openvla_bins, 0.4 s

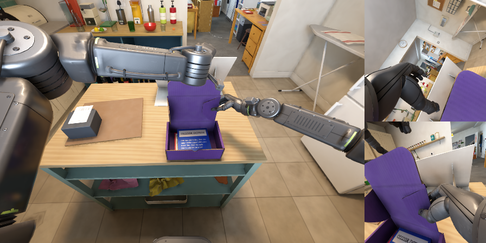R 127 -56 592, -84 38 38, -9 -79 60, 1, tips 14 33 103, 18 47 104, 3 45 102, -10 45 100, -23 46 92. L 76 -200 505, -4 2 100, -46 89 -4, 66, tips 13 0 104, 18 -79 105, 3 -78 105, -11 -79 102, -23 -80 90. Base. Head 0 47. Camera 1414, 0 -68 -73

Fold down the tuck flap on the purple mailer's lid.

128 128 128 128 128 128 0 129 132 125 128 125 126 129 126 127 128 128 128 128 128 128 128 129 130 128 128 128 210 128 128 128 128 128 128 128 128 128 128 128 128 128 128 128 128 128 128 128 128
